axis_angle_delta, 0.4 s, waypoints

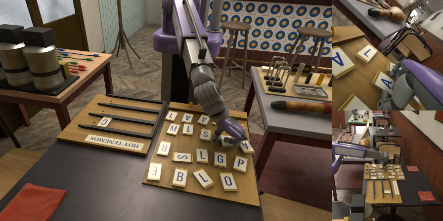R 559 317 7, 1 -6 -100, -13 99 -6, 21, tips 16 20 106, 17 76 105, 7 36 86, -9 32 78, -18 32 70. Base. Camera 1177 249 545, -80 -21 -57, -28 96 3

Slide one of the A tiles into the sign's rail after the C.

position: 0.0 -0.1 -0.5; rotation: 0.99 0.14 0.00 3.2; gripper: 1.9; thumb: 0.0 0.0 0.0; index: 0.0 -0.5 0.0; middle: 0.0 0.0 0.0; ring: 0.0 0.0 0.0; little: 0.0 0.0 0.0
base: 0.0 0.0 0.0
